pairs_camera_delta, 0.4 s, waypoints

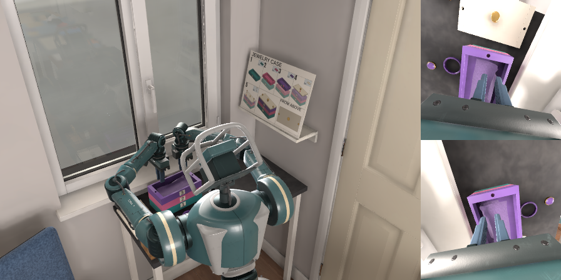R -131 137 1848, 2 86 51, 61 40 -69, 18. L -230 178 1786, 1 85 52, -60 -41 69, 18. Base. Camera 1240, -2 -85 -52

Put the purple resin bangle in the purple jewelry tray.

R: position x=+2 y=-5 z=-5 rotation rx=+0.5 ry=+0.4 rz=+0.2 | L: position x=+2 y=-5 z=-5 rotation rx=-0.1 ry=+0.3 rz=+0.4 | base forward=+0 left=+0 turn_left=+0.0
